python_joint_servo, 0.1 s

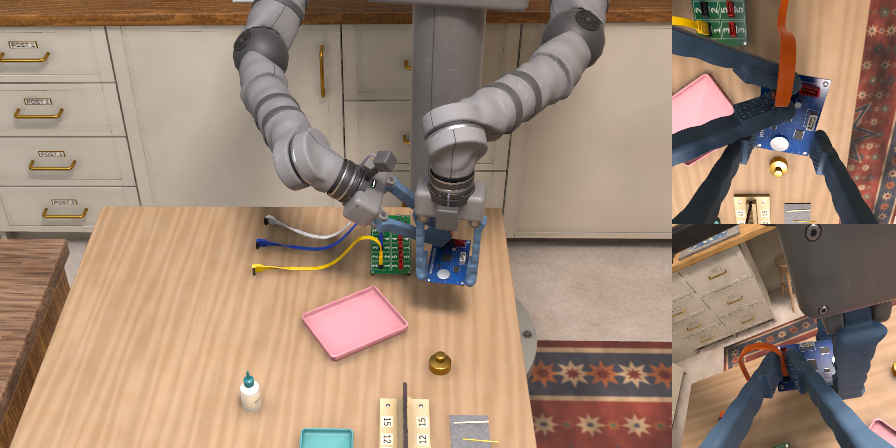R joints 59 12 -53 55 -101 84 -88, 638 66 133, -8 85 -52, 99 1 -15, 4. L joints 76 4 -67 39 101 -113 69, 695 82 106, 0 0 -100, 1 100 0, 59. Camera 1806 173 1091, -76 -18 -63, -21 98 -3
right.servo_j([1.026, 0.216, -0.917, 0.956, -1.764, 1.467, -1.528])
right.gripper.move(0.004)
left.servo_j([1.321, 0.063, -1.176, 0.684, 1.765, -1.964, 1.198])
left.gripper.move(0.059)

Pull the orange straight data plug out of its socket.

right.servo_j([1.019, 0.216, -0.903, 0.966, -1.779, 1.469, -1.523])
right.gripper.move(0.000)
left.servo_j([1.320, 0.065, -1.176, 0.689, 1.763, -1.961, 1.198])
left.gripper.move(0.050)
